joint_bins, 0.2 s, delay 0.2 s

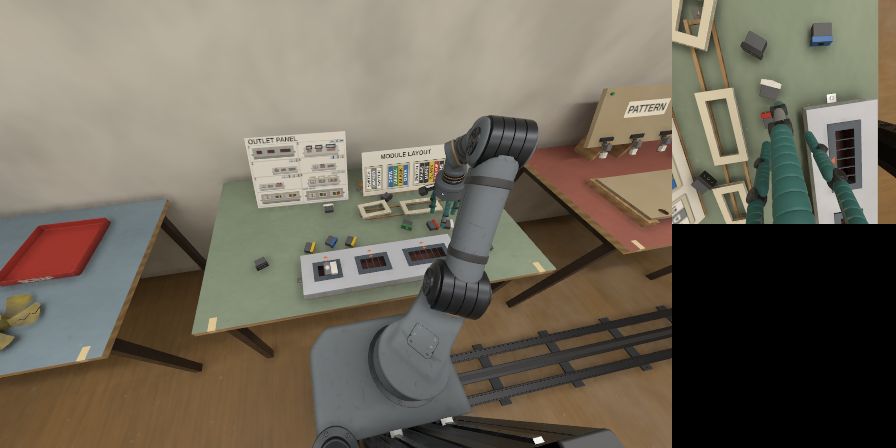R joints 51 -26 33 101 -30 48 30, 504 -347 107, 1 -22 -98, -82 -56 12, 68. Torso joints 753. Base. Camera 15 156 761, 62 -11 -78, -17 -99 0

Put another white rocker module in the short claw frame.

122 144 153 92 120 149 142 135 128 128 128 128
